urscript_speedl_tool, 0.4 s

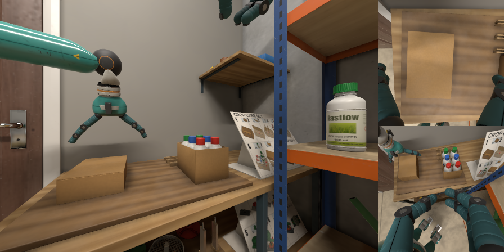R 71 -175 188, -20 78 60, 95 0 31, 15, tips 0 -16 145, 12 16 147, -12 16 147. L -257 47 426, -12 94 31, 91 -1 40, 126, tips 0 100 128, 12 -101 130, -12 -101 130. Base. Head 23 0. Camera 198, 0 0 100, 100 0 0

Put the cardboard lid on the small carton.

speedl(in_tool([0.000, 0.000, 0.000, 0.00, 0.00, 0.00]), a=5) # right
rq_move(225) # right
set_thumb([0.000, 0.000, 0.000]) # right
set_index([0.000, 0.000, 0.000]) # right
set_middle([0.000, 0.000, 0.000]) # right
speedl(in_tool([-0.002, -0.024, 0.023, -0.01, -0.14, 0.00]), a=5) # left
rq_move(0) # left
set_thumb([0.000, -0.013, 0.010]) # left
set_index([0.000, 0.012, 0.008]) # left
set_middle([0.000, 0.012, 0.008]) # left
set_base([0.000, 0.000, 0.000])
set_head([0.00, 0.00])
